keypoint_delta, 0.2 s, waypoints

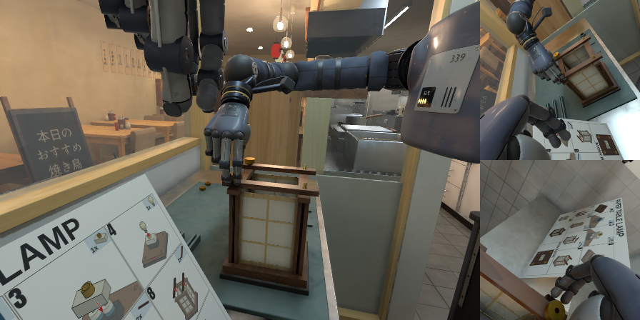R -5 144 463, 0 100 0, -20 0 -98, 30, tips 14 24 124, 24 70 126, 6 70 125, -10 41 65, -22 40 59. L -31 -4 152, 0 100 0, -5 0 -100, 20, tips 15 -29 124, 24 -65 125, 6 -64 125, -10 -40 66, -21 -39 60. Base. Camera 380, 1 24 97, 100 -2 0

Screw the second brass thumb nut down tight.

R501499499490500506509500495t500500500i501501499m500500500r500500500l501500501 L500500500500500495500500504t500500500i500500500m500500500r500500499l501500499 B500500500
